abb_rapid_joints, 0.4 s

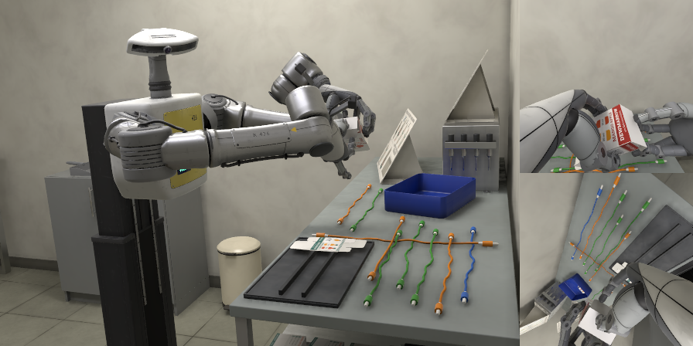R joints 70 69 -63 92 -40 55 -69, 628 -105 357, 2 100 7, 10 7 -99, 63, tips 15 28 134, 25 64 135, 5 150 123, -11 65 131. L joints 73 29 -44 122 41 -105 106, 619 -42 355, 19 -47 -86, -97 -25 -7, 63, tips 12 -10 134, 26 -88 135, 8 -91 135, -11 -46 60. Torso joints 733. Base. Camera 945 -1412 563, -38 90 -21, 92 37 -7
T_ROB_R: MoveAbsJ [70.2,68.9,-63.2,92.3,-39.9,55.2,-69.1], vmax, fine, tool0;
T_ROB_R: g_MoveTo 62.6;
T_ROB_R: Set_thumb [14.9,28.2,133.9];
T_ROB_R: Set_index [25.0,64.3,135.1];
T_ROB_R: Set_middle [5.4,149.8,123.4];
T_ROB_R: Set_ring [-11.2,64.6,131.4];
T_ROB_L: MoveAbsJ [72.8,29.4,-43.8,122.5,40.6,-104.8,106.5], vmax, fine, tool0;
T_ROB_L: g_MoveTo 63.1;
T_ROB_L: Set_thumb [12.0,-10.5,133.9];
T_ROB_L: Set_index [26.4,-88.1,135.1];
T_ROB_L: Set_middle [8.1,-91.4,134.9];
T_ROB_L: Set_ring [-11.0,-46.3,60.3];
Set_torso [732.5];
Set_base [0.0,0.0,0.0];

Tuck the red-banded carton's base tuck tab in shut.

T_ROB_R: MoveAbsJ [72.6,69.7,-64.9,92.5,-39.2,55.5,-68.6], vmax, fine, tool0;
T_ROB_R: g_MoveTo 61.9;
T_ROB_R: Set_thumb [15.1,28.3,133.9];
T_ROB_R: Set_index [25.5,64.4,135.7];
T_ROB_R: Set_middle [5.4,149.7,123.2];
T_ROB_R: Set_ring [-11.1,64.6,131.4];
T_ROB_L: g_MoveTo 48.2;
T_ROB_L: Set_thumb [9.0,-29.4,131.9];
T_ROB_L: Set_index [25.5,-81.2,134.5];
T_ROB_L: Set_middle [7.8,-81.4,133.0];
T_ROB_L: Set_ring [-11.0,-45.6,61.0];
